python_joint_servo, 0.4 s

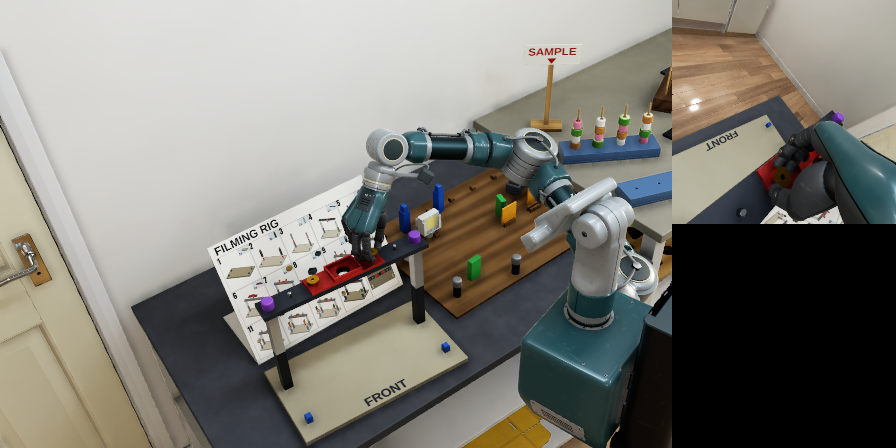R joints 107 28 -83 82 126 -79 -38, 512 35 1053, 0 -2 -100, -12 99 -2, 18, tips 15 31 124, 23 62 125, 6 64 125, -10 40 64, -21 39 58. Torso joints 558. Base. Camera -286 852 2085, 57 -52 -64, -73 -67 -11
arm.servo_j([1.872, 0.489, -1.444, 1.437, 2.197, -1.372, -0.668])
arm.gripper.move(0.018)
arm.move_thumb(0.015, 0.031, 0.124)
arm.move_index(0.023, 0.062, 0.125)
arm.move_middle(0.006, 0.064, 0.125)
arm.move_ring(-0.010, 0.040, 0.064)
arm.move_little(-0.021, 0.039, 0.058)
torso.move(0.558)
base.move(0.000, 0.000, 0.000)

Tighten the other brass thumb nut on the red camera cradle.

arm.servo_j([2.147, 0.579, -1.722, 1.778, 1.818, -1.050, 0.431])
arm.gripper.move(0.002)
arm.move_thumb(0.017, 0.045, 0.119)
arm.move_index(0.022, 0.056, 0.123)
arm.move_middle(0.006, 0.053, 0.121)
arm.move_ring(-0.010, 0.040, 0.059)
arm.move_little(-0.020, 0.040, 0.055)
